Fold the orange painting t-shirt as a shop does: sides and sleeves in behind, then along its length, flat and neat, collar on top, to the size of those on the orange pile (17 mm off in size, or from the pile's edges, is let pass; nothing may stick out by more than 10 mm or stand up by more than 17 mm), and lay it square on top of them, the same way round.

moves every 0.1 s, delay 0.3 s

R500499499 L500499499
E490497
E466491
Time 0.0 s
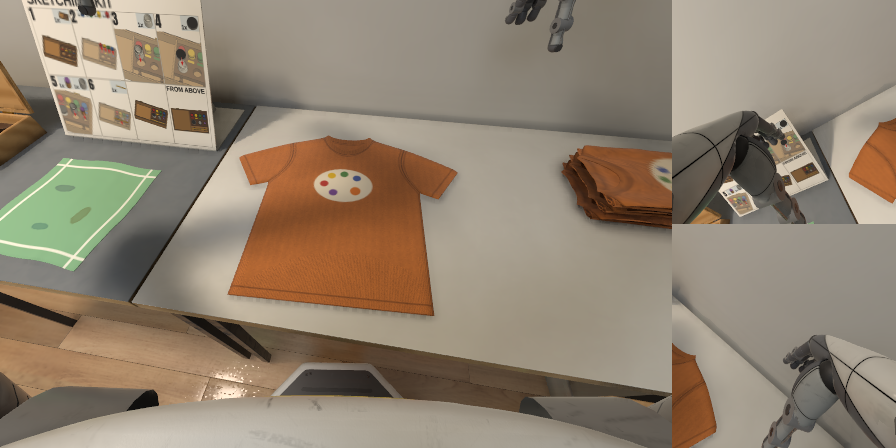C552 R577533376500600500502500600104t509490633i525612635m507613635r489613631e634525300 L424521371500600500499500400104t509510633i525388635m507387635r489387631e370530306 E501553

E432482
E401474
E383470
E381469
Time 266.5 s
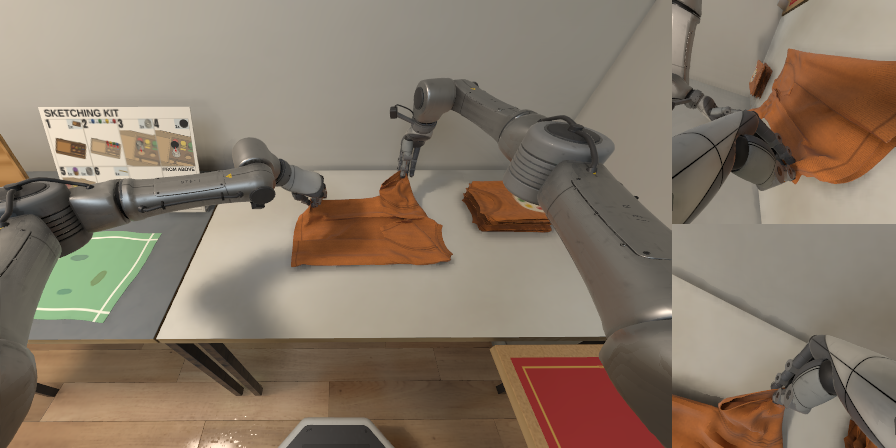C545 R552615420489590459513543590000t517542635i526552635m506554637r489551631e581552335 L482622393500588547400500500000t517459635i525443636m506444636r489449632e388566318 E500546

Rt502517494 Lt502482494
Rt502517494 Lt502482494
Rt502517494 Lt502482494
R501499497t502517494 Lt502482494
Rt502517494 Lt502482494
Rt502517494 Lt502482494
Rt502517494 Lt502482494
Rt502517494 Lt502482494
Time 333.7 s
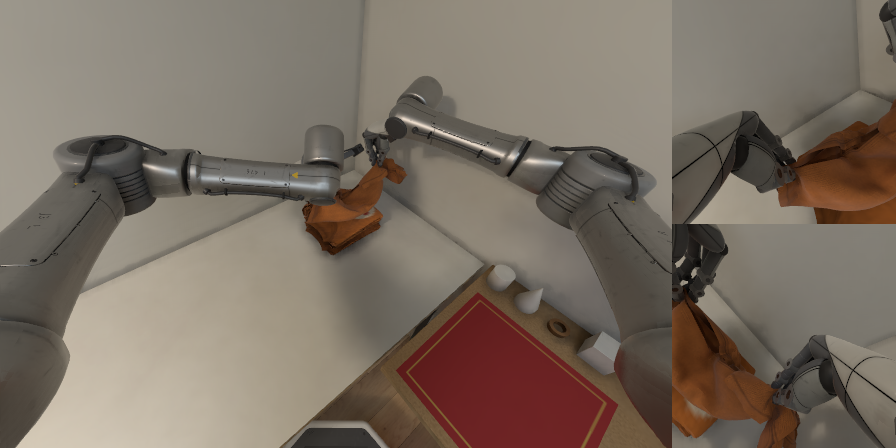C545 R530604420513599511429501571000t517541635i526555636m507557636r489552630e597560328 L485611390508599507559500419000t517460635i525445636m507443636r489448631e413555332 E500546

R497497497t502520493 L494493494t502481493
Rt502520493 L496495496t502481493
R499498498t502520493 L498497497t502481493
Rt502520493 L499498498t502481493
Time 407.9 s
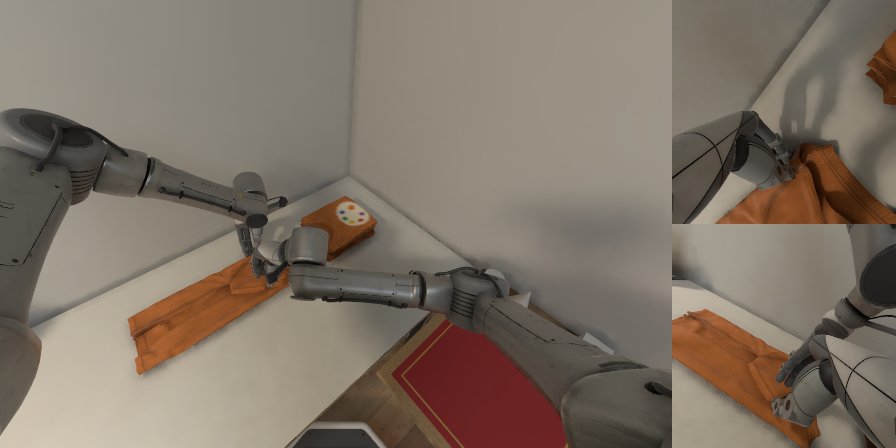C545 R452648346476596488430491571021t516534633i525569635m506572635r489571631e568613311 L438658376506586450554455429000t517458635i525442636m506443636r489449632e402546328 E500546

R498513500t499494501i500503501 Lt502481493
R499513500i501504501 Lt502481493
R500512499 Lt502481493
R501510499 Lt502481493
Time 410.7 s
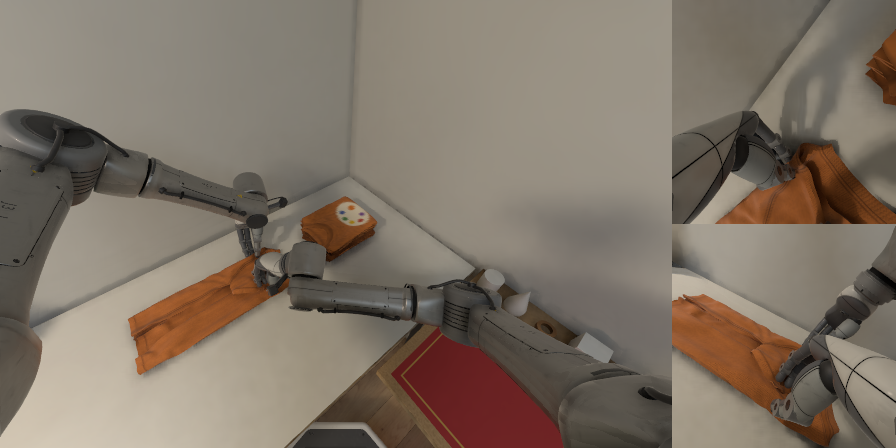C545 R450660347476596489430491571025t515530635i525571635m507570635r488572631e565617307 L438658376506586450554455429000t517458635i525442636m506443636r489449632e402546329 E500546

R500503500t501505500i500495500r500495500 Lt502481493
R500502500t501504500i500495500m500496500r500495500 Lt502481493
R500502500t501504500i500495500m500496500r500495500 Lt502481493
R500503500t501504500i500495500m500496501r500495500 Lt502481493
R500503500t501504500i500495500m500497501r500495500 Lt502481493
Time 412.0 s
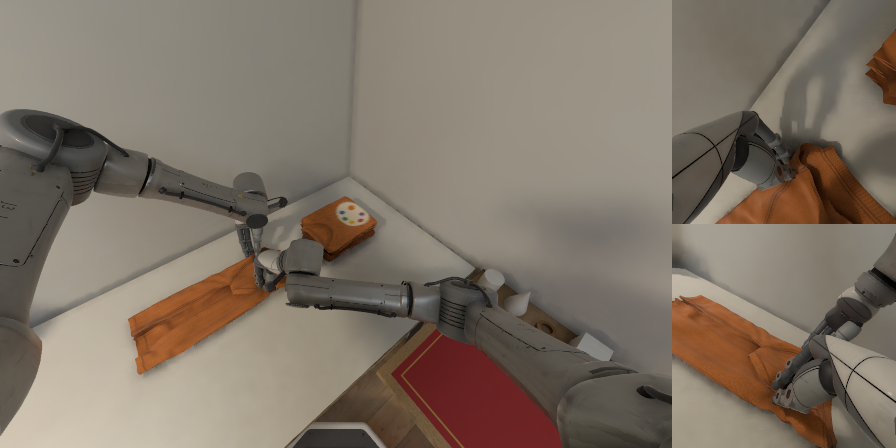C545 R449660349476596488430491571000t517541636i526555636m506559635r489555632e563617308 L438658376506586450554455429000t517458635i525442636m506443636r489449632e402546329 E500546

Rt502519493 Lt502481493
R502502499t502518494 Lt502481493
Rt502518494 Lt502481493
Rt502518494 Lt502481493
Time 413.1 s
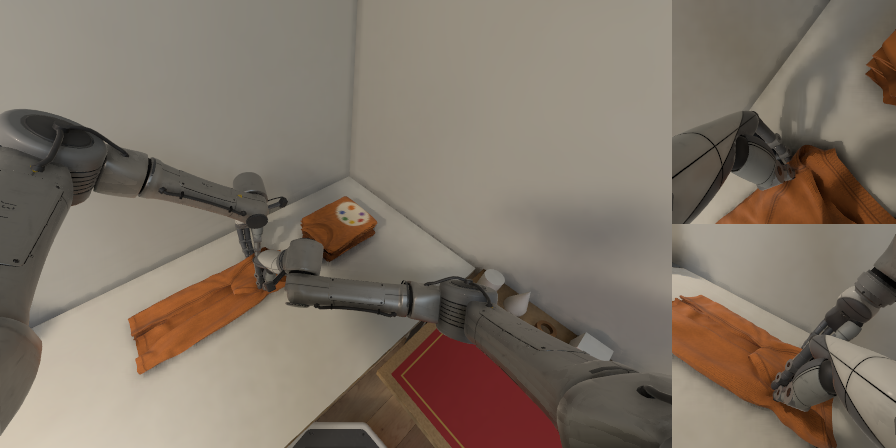C545 R449660349476596488430491571000t518545635i527556636m506554634r489552632e563616308 L438658376506586450554455429000t517458635i525442636m506443636r489449632e402546329 E500546

R501489499506499497500t502517494 L500487499504500495500t502481493e489490494
R502486499507499496500t502516494 L501485498504500494500t502481493
R503484499508499495500t502516494 L501482498505500493500t502481493
R504483499509499495500t502516494 L502481499506500492500t502481493
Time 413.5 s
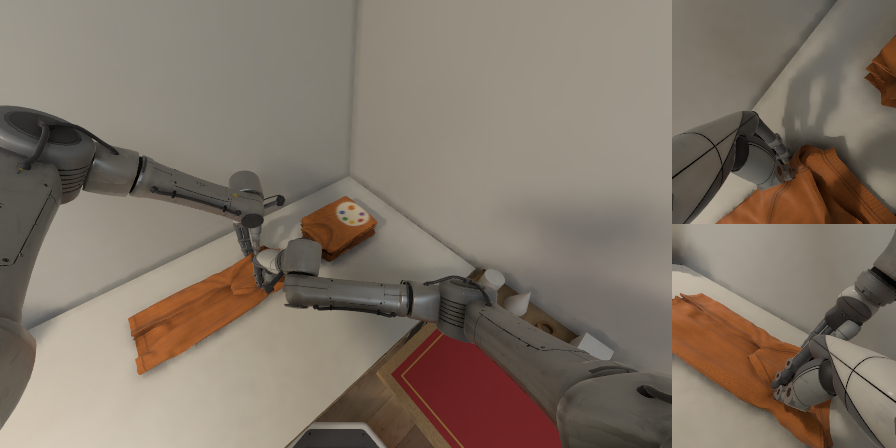C545 R449658348479597493429490570000t518546634i527556636m506553634r489551632e563616309 L438655375510588453552455427000t517458635i525442636m506443636r489449632e397543326 E500546

R504482500509499495500t502516494 L503480500506500492500t502481493
R505483501509499494500t502516494 L504481500506500492500t502481493
R506484501509498494500t502516494 L505482501506500491500t502481493
R507484501510498494500t502516494 L506482501506500491500t502481493
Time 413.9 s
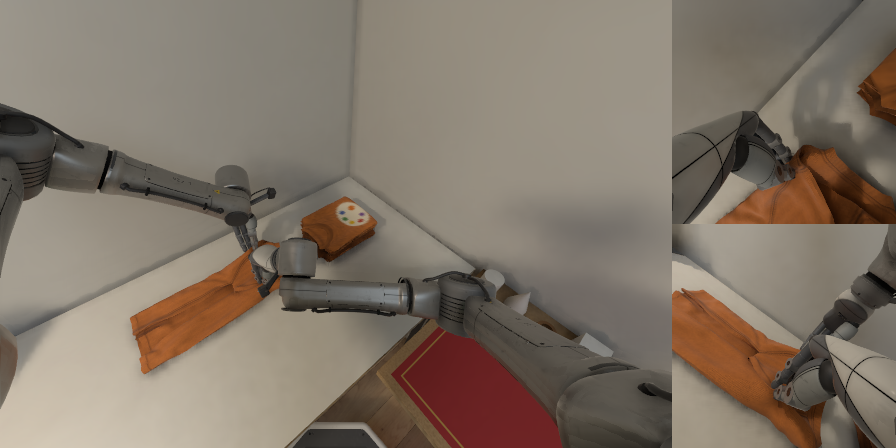C545 R450652349485599503428487568000t518546634i527556636m506552633r489551632e563614310 L438649376518590459548456424000t517458635i525442636m506443636r489449632e391539322 E500546

R509485502510499494500t501515494 L508482502506500491500t502481493
R510486502509499494500t501515494 L509483502506500492500t502481493e492497493
R509488503508499495500t501515494 L508486502506499493500t502482493e492498493
R508490503507499496500t501515494 L508489502505500493500t502482493e494501495
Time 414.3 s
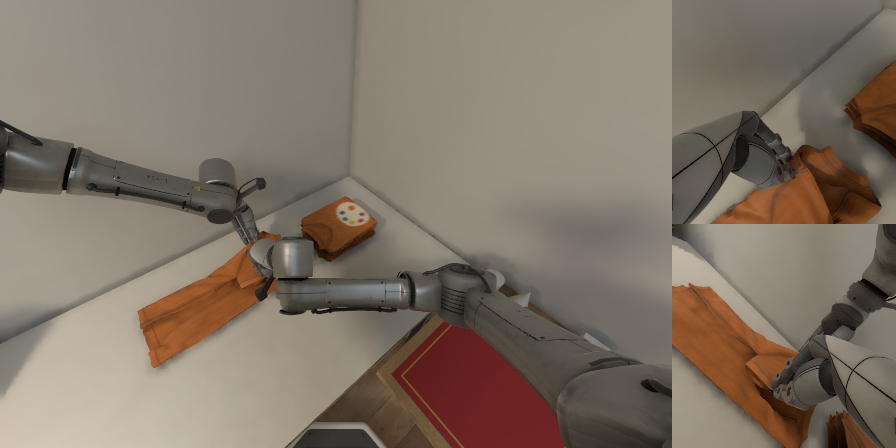C545 R453645351494598517425484564000t518547634i527556636m506553633r489551632e563611313 L440642377529590468542458420000t517458635i525442636m506443636r489449632e384537317 E500546

R507492502505499497500t501515494 L506491502504500495500t502482493
R506494501504500497500t501515494 L505493501503500496500t502482493
R505496500503500498500t501515494e501494505 L505495500t502482494
R503498500t501515494 L503497500501500498500t502482494
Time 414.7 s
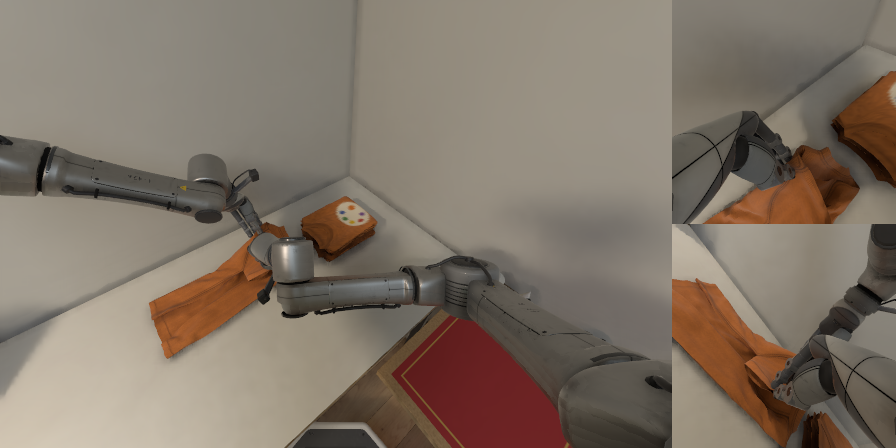C545 R457640353500596529423481561000t518547634i527557636m506553633r489551632e564608316 L444635379539589476538460416000t517458635i525442637m506443636r489449632e380535313 E500546

R502498500t501515494 L502498500t502482494
Rt501515494 Lt502482493
Rt501515494 Lt502482493
Rt501515494 Lt502482493
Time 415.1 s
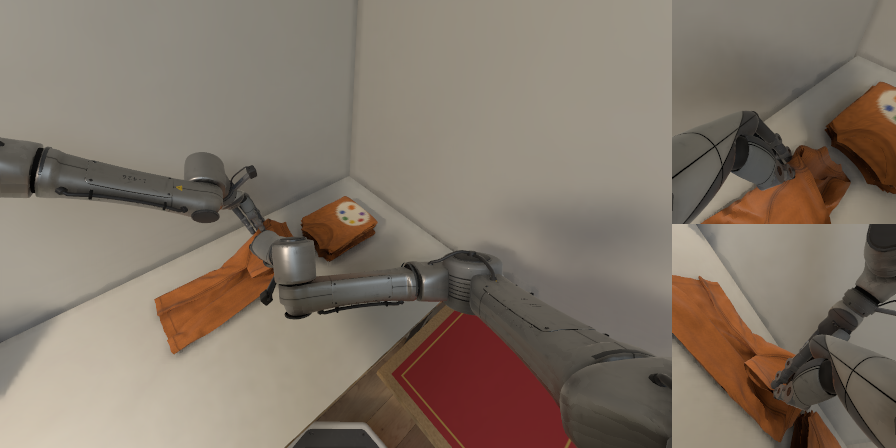C545 R459638354503594534422481560000t518547634i527557636m506553633r489551632e565605318 L446633380543588478536461415000t517458635i525442637m506443636r489449632e378535312 E500546

Rt501515494 Lt502482493
Rt501515494 Lt502482494
Rt501515494 L502498499t502482494
Rt501515494 Lt502482493
Rt501515494 Lt502482493
Rt501515494 Lt502482493
Rt501515494 Lt502482493
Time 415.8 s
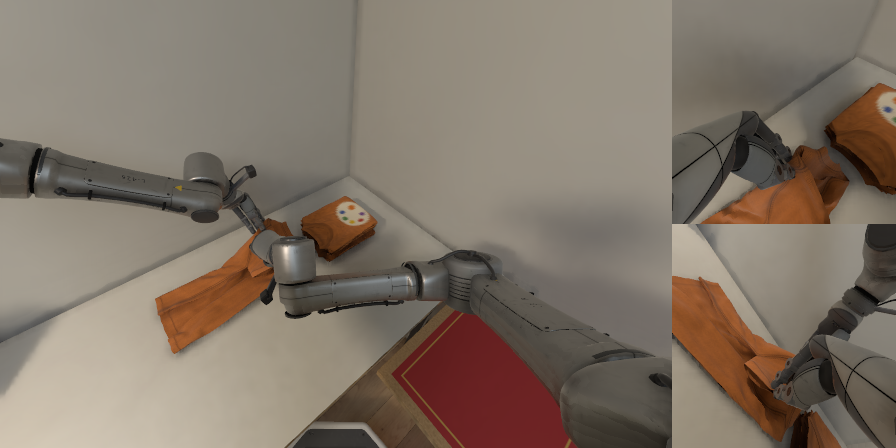C545 R459638354503594533422481560000t518547634i527557636m506553633r489551632e565605318 L446633380543588478536461415000t517458635i525442637m506443636r489449632e378535312 E500546

Rt501515494 Lt502482493
R501500499t501515494 L501500499t502482494
Rt501515494 L501501499t502482494
R501502500498500501500t501515494 L501502499499500501500t502482493
R500503500497500502500t501515494 L501504500499500502500t502482493
R501505501496501503500t501515494 L501507501499500503500t502482493
R501507501495501503500t501515494 L501510501498500503500t502482493
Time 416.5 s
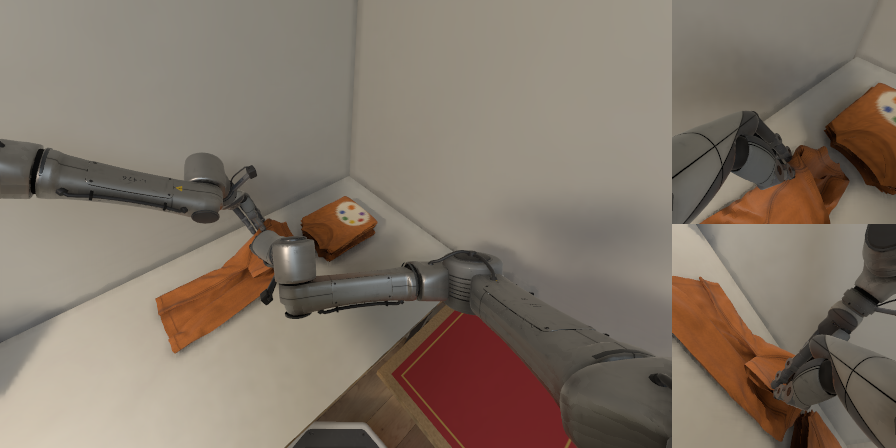C545 R459638354503594533422481560000t518547634i527557636m506553633r489551632e565605318 L446633380543588478536461415000t517458635i525442637m506443636r489449632e378536312 E500546

R501509502494501504500t501515494 L501512502497500503500t502482493
R502509503493501505500t501515494 L502513503497500504500t502482493
R502510503492501505500t501515494 L502513504497500505500t502482494
R502510503492501505500t501515494 L503513503497500505500t502482494
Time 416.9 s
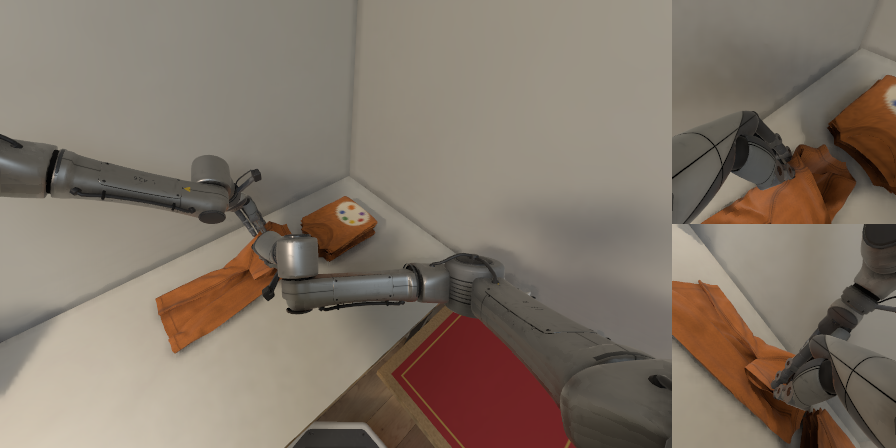C545 R459641354499597526424483562000t518547634i527557636m506553633r489551632e566607317 L446637381540588475537460416000t517458635i525442637m506443636r489449632e381537314 E500546

R503510503492501505500t501515494 L503513503497500504500t502482493
R503509503492501505500t501515494 L503513503497500504500t502482493e517507512
R503509503493500505500t501515494 L504513503497500505500t502482493e518506512
R504510503493501505500t501515494 L505512503498500505500t502482493e519507512
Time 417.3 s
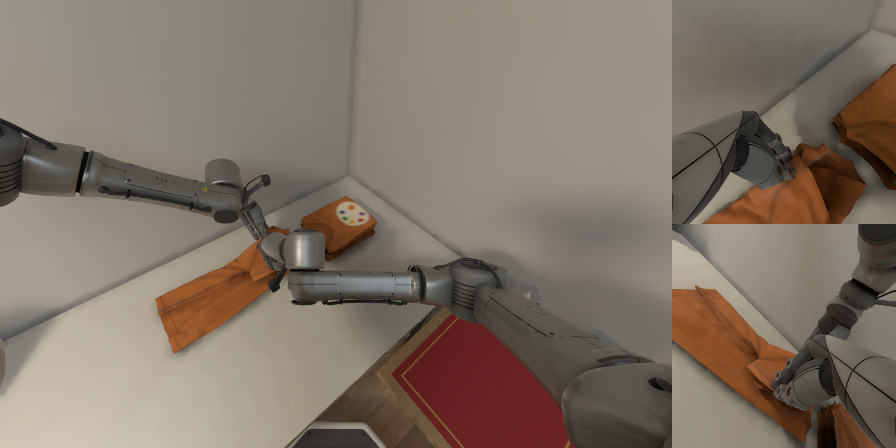C545 R459647356492599513426485566000t518547634i527556636m506553633r489551632e569609314 L446645383533589470540458419000t517458635i525442637m506443636r489449632e388541320 E500546

R505510503492501505500t501515494 L505512503497500505500t502482493
R505510504492501505500t501515494 L505511504497500505500t502482493
R505508504493501505500t501515494 L506509504498500504500t502482494
R505507503494501505500t501515494 L506509502498500503500t502482494
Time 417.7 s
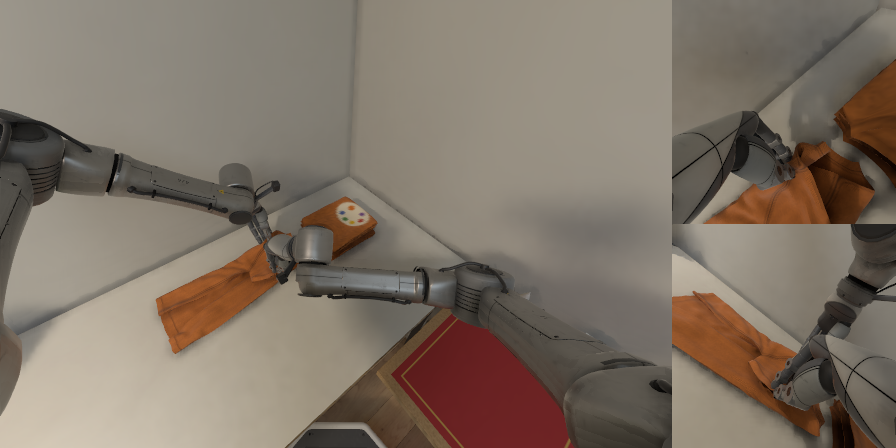C545 R460651357486599503428488568000t518547634i527556636m506553633r489551632e570610313 L447650384528590467543457420000t517458635i525442637m506443636r489449632e393542324 E500546

R504505503495501504500t501515494 L505507501498500503500t502482493
R503504502496501503500t501515494 L504505502498500503500t502482493
R503503501497500502500t501515494 L503503501t502482493
R502502500498500501500t501515494 L503502500500500501500t502482493
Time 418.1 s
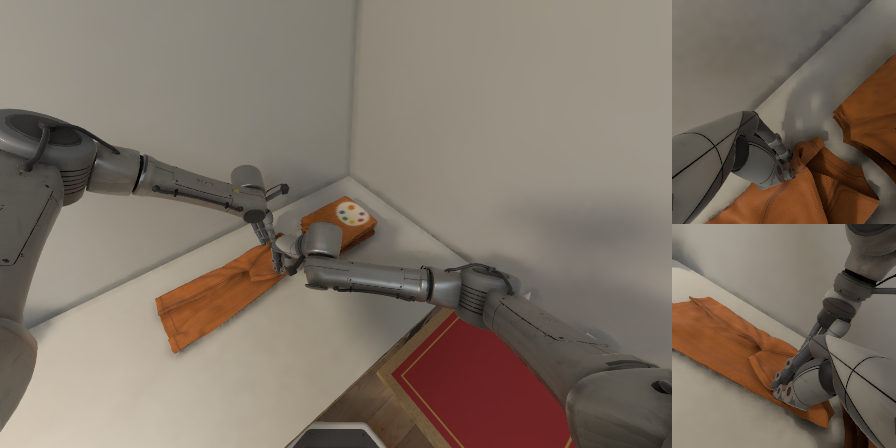C545 R461655358479597493429490570000t518547634i527556636m506553633r489551632e573611312 L449655385523590463545456422000t517458635i525442637m506443636r489449632e400546327 E500546

Rt501515494 Lt502482493
Rt501515494 Lt502482493
Rt501515494 Lt502482494
Rt501515494 Lt502482494
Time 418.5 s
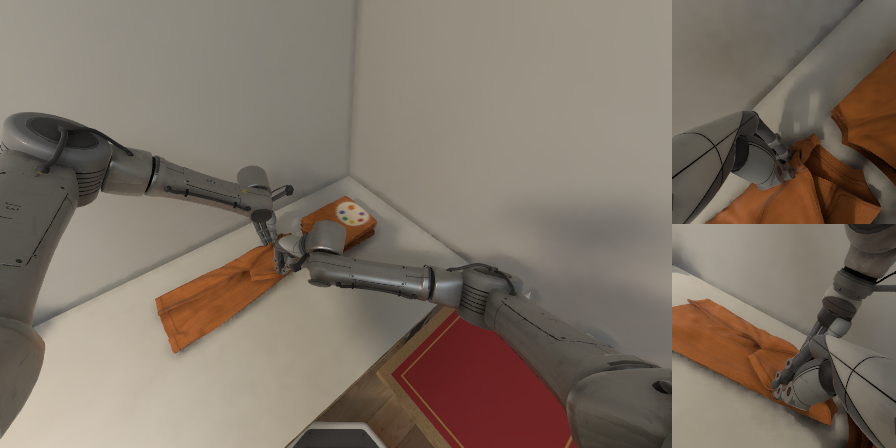C545 R462657359476596489430491571000t518547634i527556636m506553633r489551632e573611312 L450657386521590461546456423000t517458635i525442637m506443636r489449632e403548329 E500546

Rt501515494 Lt502482493
Rt501515494 L500499500t502482493
R500500500t501515494 L499499501t502482493
R498500502t501515494 L498499502t502482493
R496499504t501515494 L497499504t502482493
R495499505t501515494 L495500505t502482493
R495499506499500501500t501515494 L495500506t502482494
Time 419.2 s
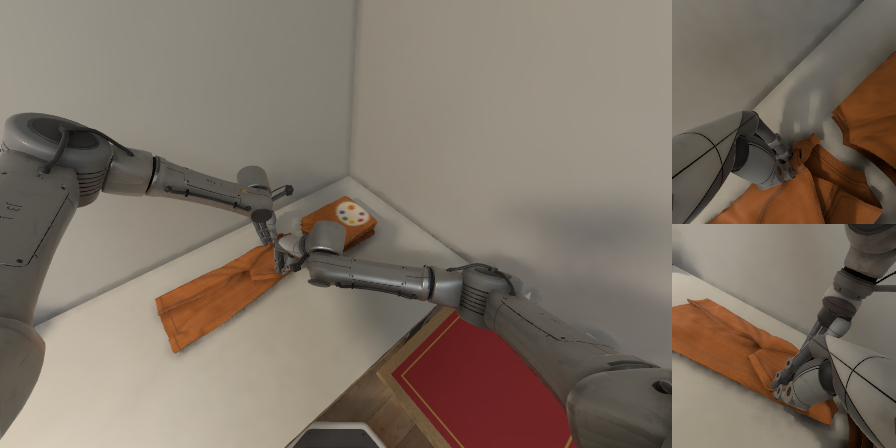C545 R461657359476596489430491571000t518547634i527556636m506553633r489551632e573611312 L450657387521590461546456423000t517458635i525442637m506443636r489449632e403548329 E500546

R495499507t501515494 L494499507500500501500t502482494
R495500507t501515494 L495499507t502482493
R495500506t501515494 L495500507t502482493
R496499505t501515494 L495500506t502482493
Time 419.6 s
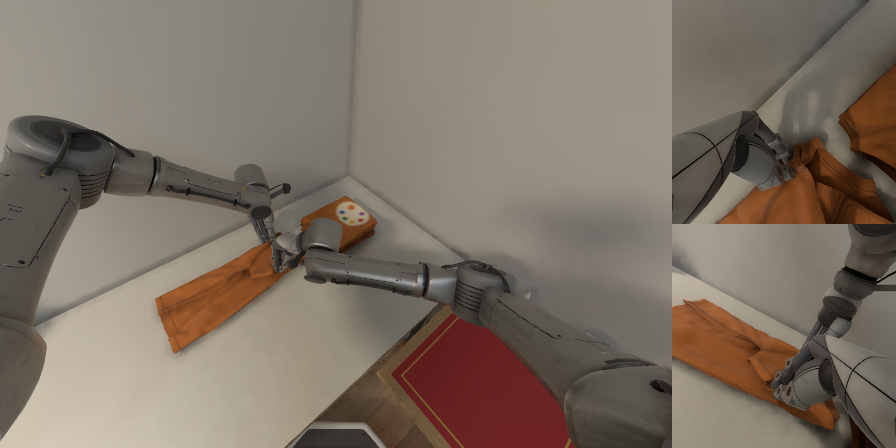C545 R459657361476596488430491571000t518547634i527556636m506553633r489551632e571610313 L448657389521590461546456423000t517458635i525442637m506443636r489449632e403549329 E500546

R497499504t501515494 L496499504t502482493
R498499503t501515494 L498498503t502482493
Rt501515494 Lt502482493
Rt501515494 Lt502482494
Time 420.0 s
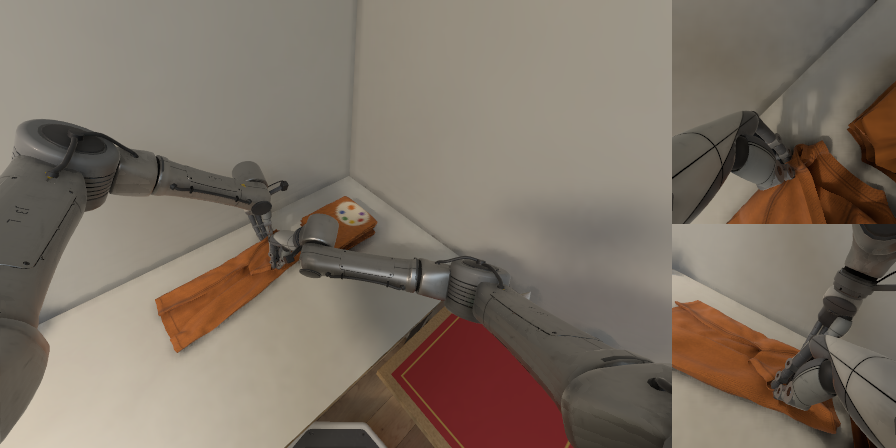C545 R457657365476596487430492571000t518547634i527556636m506553633r489551632e567608315 L445657393521590461546456423000t517458635i525442637m506443636r489449632e404550329 E500546

R501499499t501515494 Lt502482494
Rt501515494 L500499499t502482493
Rt501515494 Lt502482493
Rt501511496i496491497m500502501r500503500 Lt502482493
R501497499t499496499i498504500m501511502r500509500 Lt502482493
R502495498t497481500i500519501m501521503r500521501 Lt502482493
